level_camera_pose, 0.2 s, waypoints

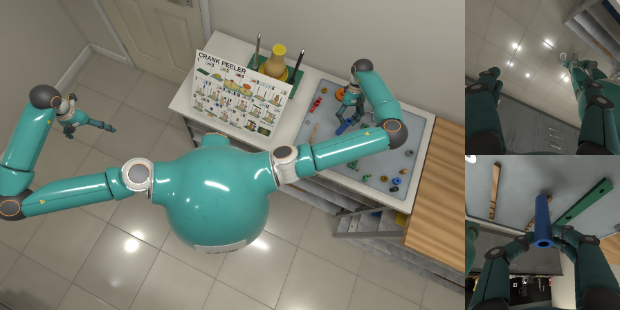R 495 1000 467, 8 86 -50, 99 0 16, 20, tips 0 -19 145, 12 18 146, -12 19 146. L -510 854 358, 0 100 0, 100 0 10, 126, tips 0 75 145, 12 -74 147, -12 -74 147. Base. Camera 1131, 0 95 30, 100 0 0
R624750367508586450599500516020t500500500i500500500m500500500 L373713339500600500600500510126t500500500i500500500m500500500 B500500500

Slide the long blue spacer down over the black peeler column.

R621742369503586450600500507006t500521491i500485494m500484494 L372713339
